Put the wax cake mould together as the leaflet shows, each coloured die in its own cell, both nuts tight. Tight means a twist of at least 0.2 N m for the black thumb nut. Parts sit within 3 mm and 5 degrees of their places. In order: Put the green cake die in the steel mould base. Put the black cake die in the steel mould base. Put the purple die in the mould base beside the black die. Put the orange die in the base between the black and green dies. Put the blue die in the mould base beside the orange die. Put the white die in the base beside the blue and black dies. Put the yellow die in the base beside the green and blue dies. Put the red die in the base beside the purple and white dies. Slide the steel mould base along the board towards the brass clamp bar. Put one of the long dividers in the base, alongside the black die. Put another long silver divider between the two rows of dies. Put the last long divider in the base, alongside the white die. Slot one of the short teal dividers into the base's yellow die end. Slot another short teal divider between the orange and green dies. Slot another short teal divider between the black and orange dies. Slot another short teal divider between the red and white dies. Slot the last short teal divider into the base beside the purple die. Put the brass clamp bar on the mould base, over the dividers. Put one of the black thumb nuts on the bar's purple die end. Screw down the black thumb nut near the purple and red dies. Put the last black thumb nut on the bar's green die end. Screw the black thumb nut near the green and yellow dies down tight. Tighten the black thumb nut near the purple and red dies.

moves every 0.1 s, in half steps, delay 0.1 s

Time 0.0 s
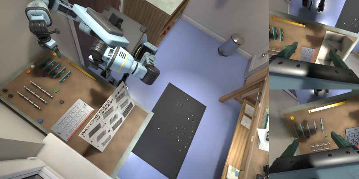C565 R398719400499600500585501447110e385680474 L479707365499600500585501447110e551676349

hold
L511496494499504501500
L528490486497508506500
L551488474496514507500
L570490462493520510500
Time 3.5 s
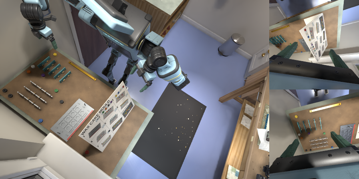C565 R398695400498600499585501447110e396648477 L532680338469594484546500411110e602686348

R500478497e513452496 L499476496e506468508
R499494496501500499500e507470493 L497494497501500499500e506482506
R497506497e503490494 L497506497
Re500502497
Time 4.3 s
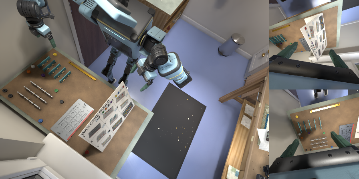C565 R398692400499600500585501447110e399639477 L532677337470594484546500411110e603680349

B501500511
B503500522
B504501533
B505501542
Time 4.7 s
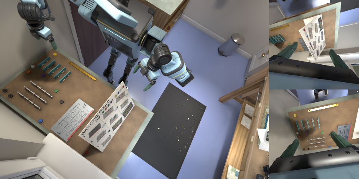C565 R400692394499600500587501451110e398639472 L537676337471594483550500413110e606680352

B506501551
B507501559
B508501565
B509501570
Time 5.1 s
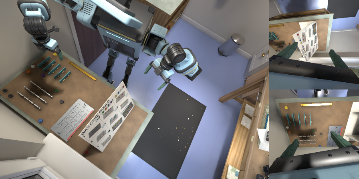C565 R413692373499600500594501466110e398639452 L557676339474594478563500423110e622680364

B509502575
B509502578
B509502579
B509501578
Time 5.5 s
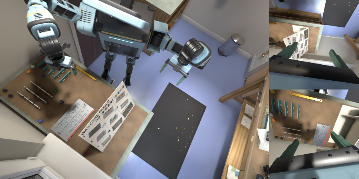C565 R435692347499600500599501489110e402639421 L584677347479594473579500439110e640680386

B509501577
B509502574
B508502570
B508501564
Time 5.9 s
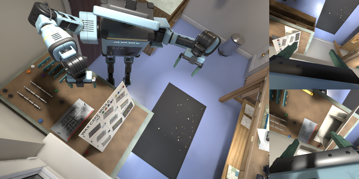C565 R463692328499600500599501512110e415639392 L608676362486594469591500459110e654680413

B507501557
B506501549
B505501541
B503500532
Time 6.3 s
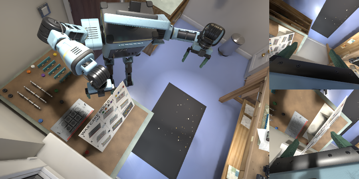C565 R486692318499600500596501528110e428639372 L623676376491594467597500475110e660680435

B502500521
B501500510
hold
hold
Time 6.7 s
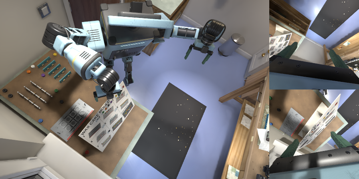C565 R494692316499600500594501533110e435639364 L627676381493594467598500480110e662680444

hold
hold
E497499
E481496
E453489
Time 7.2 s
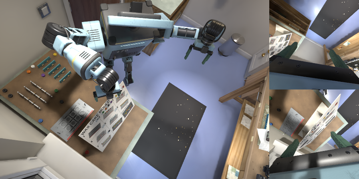C565 R494692316499600500594501533110e434639365 L627676381493594467598500480110e662680444

E420482
E389474
E369470
E360468
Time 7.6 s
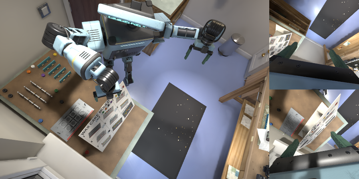C565 R494692316499600500594501533110e434639365 L627676381493594467598500480110e662680444

E366469
E384473
E414480
E449488
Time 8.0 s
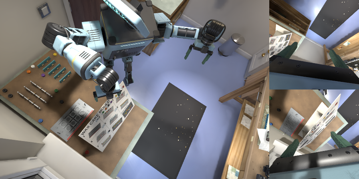C565 R494692316499600500594501533110e434639365 L627676381493594467598500480110e662680444

hold
hold
hold
hold
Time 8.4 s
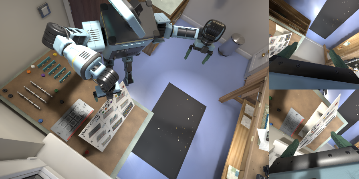C565 R494692316499600500594501533110e434639365 L627676381493594467598500480110e662680444

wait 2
R480514508500494500460e472520495
R458528517500486503460e444540492
R437542523500480503460e428546500
R424548527500476503460e421544515
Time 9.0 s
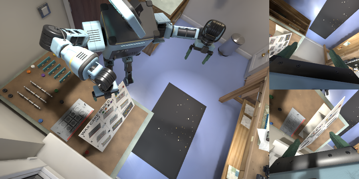C565 R490695317499600500593501538095e428643364 L627677381493594467598500480110e662680444

R419554531500474503461
R418554532502472504500
R418556532502472504500
R418554532502472504500
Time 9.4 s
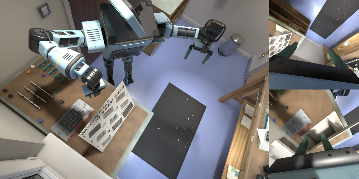C565 R472707324497600500583503555041e411653368 L627676381493594467598500480110e662680444

R417554534502472504500
R418554532502472504500
R418556532502474504500
R418556532502474504500
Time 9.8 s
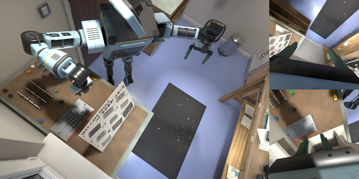C565 R454719331495600500569504572042e395670376 L627676381493594467598500480110e662680444

R416556531502472504500
R416554531502472504500
R422552530504474505500e479624554
R429548528504476505500e488590558
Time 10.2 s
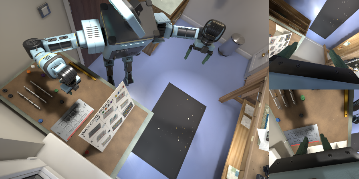C565 R437731338493600500553504585042e385698387 L627676381493594467598500480110e662680444

R429548528502476504500e487562570
R423550529502474504500e486542581
R417558534504474505500e491532585
R419554531502474504500e492512587
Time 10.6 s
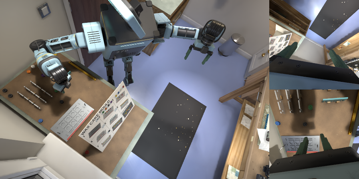C565 R421742345490600501536503593042e382714402 L627677381493594467598500480110e662680444

R422562530502474504500e493492586
R423564529502474504500e496484578
R431566524502478504500e501494564
R439570523502480504500e506506551
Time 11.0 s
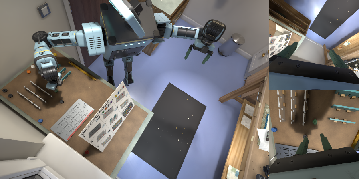C565 R403755352488599501517501599042e381714421 L627676381493594466598500480110e662680444

R457562516502486501500e507514535
R479548509502492501500e505514521
R492530504
hold
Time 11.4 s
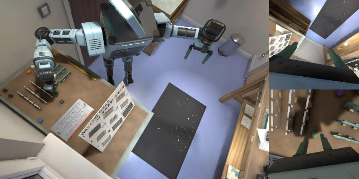C565 R393768356486599501506500600042e382716429 L627676381493594467598500480110e662680444

hold
hold
hold
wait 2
R506512499498500499500
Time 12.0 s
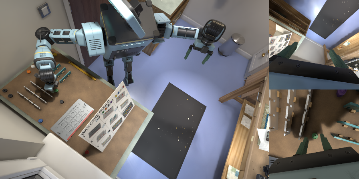C565 R393770356486599501505500600042e382717430 L627676381493594467598500480110e662680444

R508526499
R507534500
R503534500
R500528500
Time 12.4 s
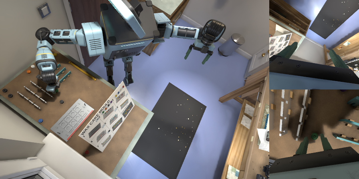C565 R395775356486599501505500600042e382717430 L627676381493594467598500480110e662680444

R500520500
R502510501
hold
hold
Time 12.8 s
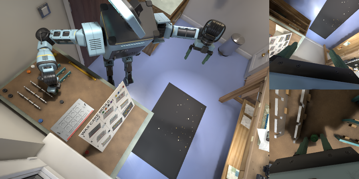C565 R395779356486599500505500600042e382718429 L627676381493594467598500480110e662680444

R500500500500500500472
hold
hold
hold
hold
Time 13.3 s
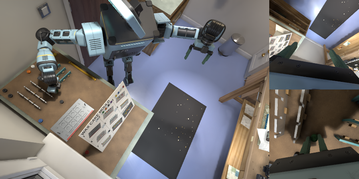C565 R395779356486599500505500600024e382718429 L627676381493594467598500480110e662680444

hold
R504478488500494500500
R511458471500488500500
R523458440500480500500
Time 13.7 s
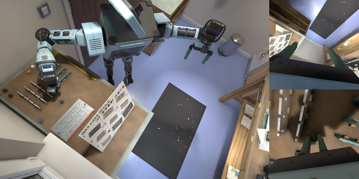C565 R395776354486599500502501600024e382717429 L627676381493594467598500480110e662680444

R534468414501470498500
R538480399501464498500
R538488395498464499500
R540494396497464500500
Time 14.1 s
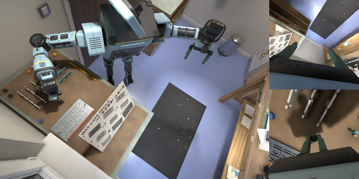C565 R402770335487599498480499598024e381711410 L627676381493594467598500480110e662680444

R540496396497464500500
R541498394498462499500
R541498394498462499500
R540500399499464502500e557444400
